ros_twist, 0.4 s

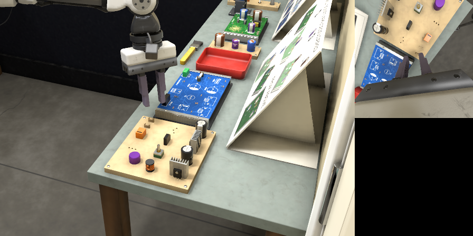R 712 70 74, -5 -20 -98, -96 28 -1, 27. Base. Camera 217 -598 612, 53 62 -58, 77 -64 1

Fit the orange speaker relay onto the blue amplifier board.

twist: {linear: {x: -0.102, y: -0.048, z: -0.033}, angular: {x: 0.31, y: -0.21, z: -1.39}}
gripper: {position: 0.027}
cmd_vel: {linear: {x: 0.000, y: 0.000}, angular: {z: 0.000}}
